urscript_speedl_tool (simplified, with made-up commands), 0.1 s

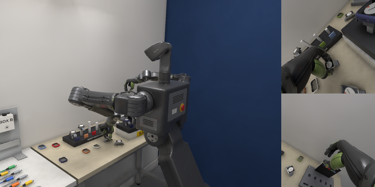R -92 370 1649, -30 93 22, -74 -37 56, 16, tips 15 31 125, 24 62 125, 6 62 125, -10 40 66, -22 39 59. L -204 628 1320, 0 100 0, 66 0 -75, 28, tips 14 -23 124, 24 -66 126, 7 -68 125, -10 -40 61, -21 -40 55. Base. Camera 657, 1 23 97, 100 -3 0

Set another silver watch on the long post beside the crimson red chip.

right: speedl(in_tool([0.000, 0.000, 0.000, 0.00, 0.00, 0.00]), a=5)
right: rq_move(212)
right: set_thumb([0.000, 0.000, 0.000])
right: set_index([0.000, 0.000, 0.000])
right: set_middle([0.000, 0.000, 0.000])
right: set_ring([0.000, 0.000, 0.000])
right: set_little([0.000, 0.000, 0.000])
left: speedl(in_tool([0.000, 0.000, 0.000, 0.00, 0.00, 0.00]), a=5)
left: rq_move(219)
left: set_thumb([0.000, 0.000, 0.000])
left: set_index([0.000, 0.000, 0.000])
left: set_middle([0.000, 0.000, 0.000])
left: set_ring([0.000, 0.000, 0.000])
left: set_little([0.000, 0.000, 0.000])
set_base([0.000, 0.000, 0.00])
